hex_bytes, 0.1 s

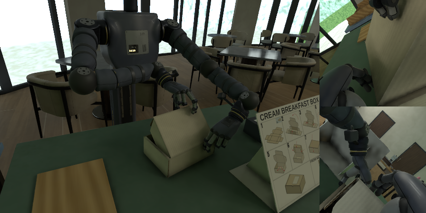R 120 362 707, 24 89 -38, 67 -44 -60, 59, tips 15 9 124, 24 82 125, 6 85 125, -10 40 66, -21 39 60. L 222 470 622, -18 98 1, 75 14 64, 48, tips 16 -15 125, 24 -78 126, 7 -79 125, -10 -40 66, -22 -39 60. Base. Camera 1311, 1 44 90, 100 -3 0

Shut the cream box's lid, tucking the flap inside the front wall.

7FE81F8167D17D47DF6B38008008008008008008008008008008008008008008008008008008008008007E3800800800800800800800800800800800800800800800800800800
